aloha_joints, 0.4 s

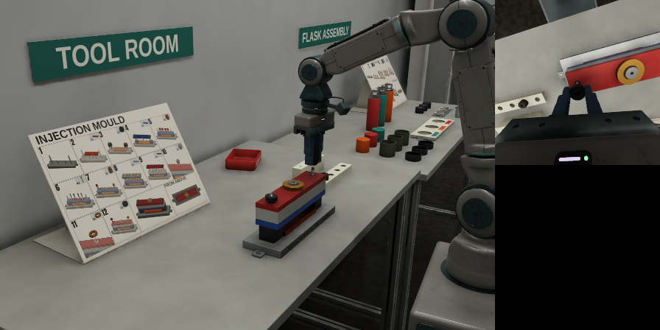R joints 24 10 17 107 -3 64 -171, 483 -65 153, -1 0 -100, 25 97 0, 25. Torso joints 429. Base. Camera 48 1138 566, 44 -84 -32, -89 -46 0
[0.412, 0.170, 0.291, 1.866, -0.051, 1.121, -2.987, 0.23, 0.429, 0.000, 0.000, 0.000]

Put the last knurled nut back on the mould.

[0.410, 0.174, 0.291, 1.878, -0.053, 1.105, -2.981, 0.20, 0.429, 0.000, 0.000, 0.000]
